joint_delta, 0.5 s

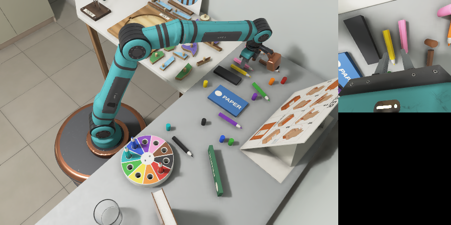R joints -36 20 79 6 81 54, 691 491 62, -7 8 -99, 32 95 5, 34. Base. Camera 704 -513 1027, -22 50 -84, 92 39 -1

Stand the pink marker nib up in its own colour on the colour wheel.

R490549431507551540500 B500500500
